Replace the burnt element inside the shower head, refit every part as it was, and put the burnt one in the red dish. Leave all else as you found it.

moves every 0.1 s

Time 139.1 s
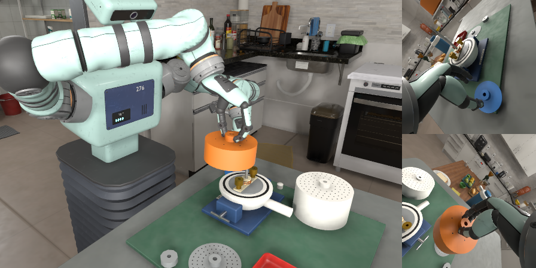C524 R515557380500600500576500435018t513522605i520551606m505553605e425523369 L528605448500600500483500599052t512493605i520428606m505429605e547578540

R520497547
R519498547e533496521
R518499546e532498522
R516503540e529500521
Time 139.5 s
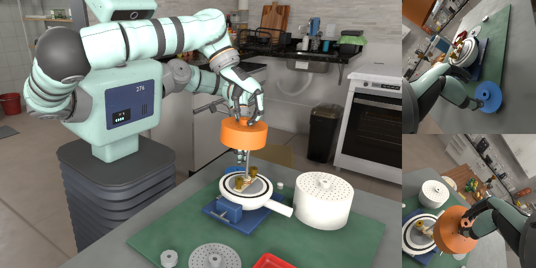C524 R525557401500600500576500435018t513522605i520551606m505553605e439520378 L528605448500600500483500599052t512493605i520428606m505429605e547578540

R513508533e523503517
R507518518500500499500e514510506
R501526505e508514498
R498523500e504514495
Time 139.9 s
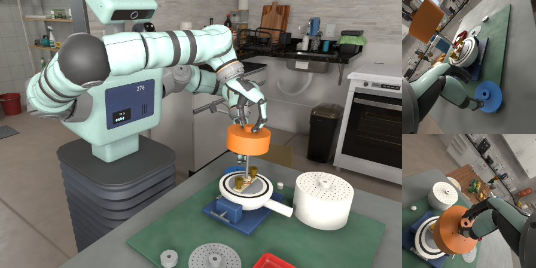C524 R528566408500600500576500435018t513522605i520551606m505553605e446523382 L528605448500600500483500599052t512493605i520428606m505429605e547578540

R497517499
R498508500
hold
hold
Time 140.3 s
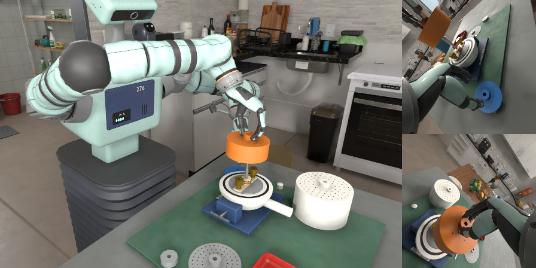C524 R528570408500600500576500435018t513522605i520551606m505553605e447525381 L528605448500600500483500599052t512493605i520428606m505429605e547578540

hold
R499499499
R499501498
R499504499
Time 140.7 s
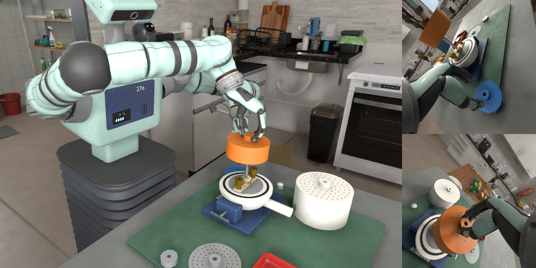C524 R528571407500600500576500435018t513522605i520551606m505553605e447526381 L528605448500600500483500599052t512493605i520428606m505429605e547578540

R499505500
R498503500
R498500500
hold
hold
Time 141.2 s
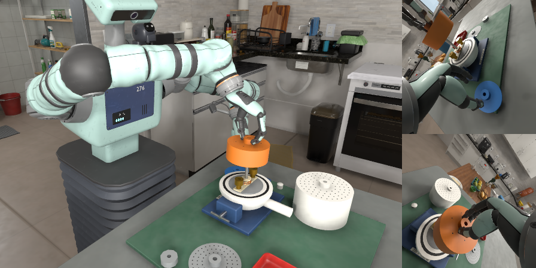C524 R528572407500600500576500435018t513522605i520551606m505553605e447527381 L528605448500600500483500599052t512493605i520428606m505429605e547578540

R498506500
R498513500
R499514499
R499512499
